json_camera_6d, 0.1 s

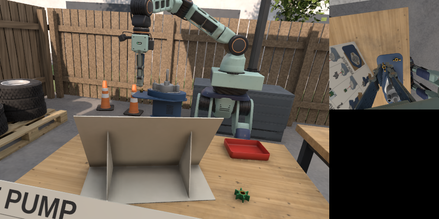R -102 -120 872, -6 94 33, 3 -33 94, 12. Base. Camera 479, 7 -94 -33
{"arm": {"position": [-0.102, -0.120, 0.872], "rotation": [-0.998, -0.067, 0.009, 0.031, -0.329, 0.944], "gripper": 0.012}, "base": [0.000, 0.000, 0.000]}

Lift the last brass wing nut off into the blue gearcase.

{"arm": {"position": [-0.110, -0.092, 0.880], "rotation": [-0.983, -0.116, 0.139, 0.169, -0.308, 0.936], "gripper": 0.000}, "base": [0.000, 0.000, 0.000]}
